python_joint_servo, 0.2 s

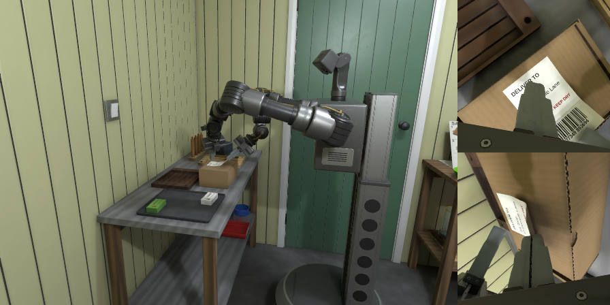R joints 102 8 -107 121 -70 -47 102, 546 -7 126, 71 28 -65, -67 -3 -74, 0. L joints 109 12 -118 85 -41 13 -56, 632 17 129, 22 -38 -90, -74 -67 10, 0. Torso joints 655. Base. Camera 148 1344 522, 28 -93 -25, -96 -29 0
right.servo_j([1.785, 0.147, -1.863, 2.110, -1.227, -0.816, 1.780])
right.gripper.move(0.000)
left.servo_j([1.911, 0.201, -2.060, 1.485, -0.723, 0.227, -0.974])
left.gripper.move(0.000)
torso.move(0.655)
base.move(0.000, 0.000, 0.000)

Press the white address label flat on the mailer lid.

right.servo_j([1.786, 0.146, -1.862, 2.109, -1.227, -0.814, 1.780])
left.servo_j([1.898, 0.185, -2.058, 1.473, -0.719, 0.215, -0.970])
